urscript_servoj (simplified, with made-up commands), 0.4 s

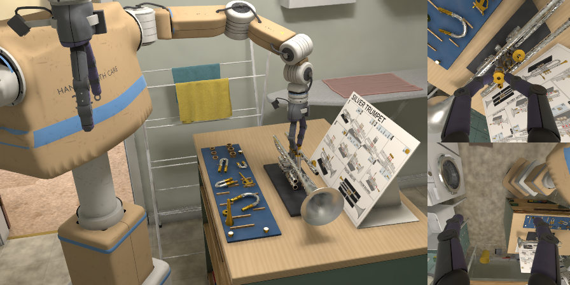R joints 163 27 -124 106 -84 61 27, 297 -259 569, 0 0 -100, -57 82 0, 126, tips 0 -74 146, 0 74 147. L joints 90 45 -115 65 -66 10 14, 444 449 181, 2 0 -100, 14 99 0, 17, tips 0 17 145, 0 -16 145. Torso joints 717. Base. Camera 728 -716 784, -40 80 -44, 91 42 -6
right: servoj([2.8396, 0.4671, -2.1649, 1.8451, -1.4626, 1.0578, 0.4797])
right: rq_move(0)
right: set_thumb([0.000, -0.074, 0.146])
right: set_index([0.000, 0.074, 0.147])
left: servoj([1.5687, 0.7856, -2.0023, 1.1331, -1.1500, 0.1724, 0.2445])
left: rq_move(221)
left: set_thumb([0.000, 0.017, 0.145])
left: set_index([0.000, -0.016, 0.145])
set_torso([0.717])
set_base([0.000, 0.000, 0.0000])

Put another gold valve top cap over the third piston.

left: servoj([1.5557, 0.7814, -2.0040, 1.1184, -1.1381, 0.1734, 0.2374])
left: rq_move(252)
left: set_thumb([0.000, 0.006, 0.141])
left: set_index([0.000, 0.001, 0.139])
set_base([0.000, 0.000, -0.0001])
